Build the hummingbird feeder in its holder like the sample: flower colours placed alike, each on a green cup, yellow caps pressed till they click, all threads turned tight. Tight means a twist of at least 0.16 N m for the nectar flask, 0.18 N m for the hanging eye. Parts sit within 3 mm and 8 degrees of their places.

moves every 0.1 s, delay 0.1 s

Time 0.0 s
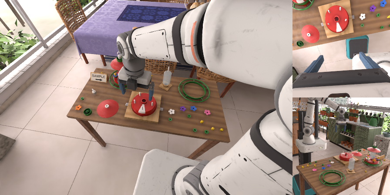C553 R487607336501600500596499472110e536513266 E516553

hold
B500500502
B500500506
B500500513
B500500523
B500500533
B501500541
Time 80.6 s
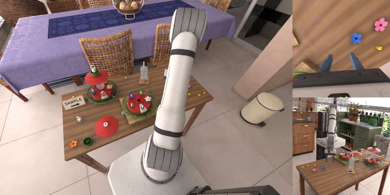C552 R543670413499600499598500480054e527541351 E469552

R535511514
R525507510
R516505506
R507502503
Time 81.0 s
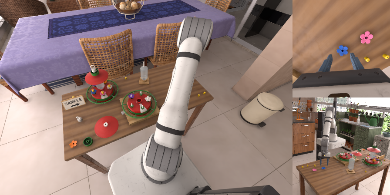C552 R556675419500600499598500480054e536549357 E469552

hold
hold
hold
R499509501500502500500
R498517501500504500500
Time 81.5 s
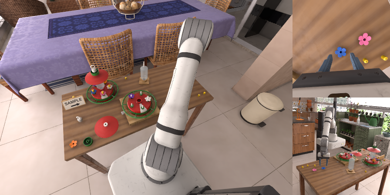C552 R557675419500600500598500480054e536550357 E469552

R499520501
R500517501
R500513500
R500509500500501500460
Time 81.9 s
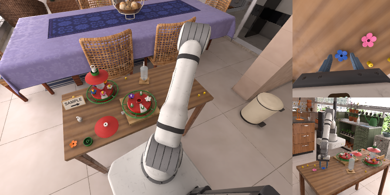C552 R557683419500600499597500477054e537555361 E469552

R500504500500501500460
R500501500500500500460
R500500500501500500460
R500500499500500500490
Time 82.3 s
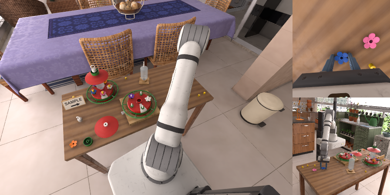C552 R557685419500600499597500476040e537556361 E469552

R500500499500500500490
R500499500500500500490
R498493499
R494487497
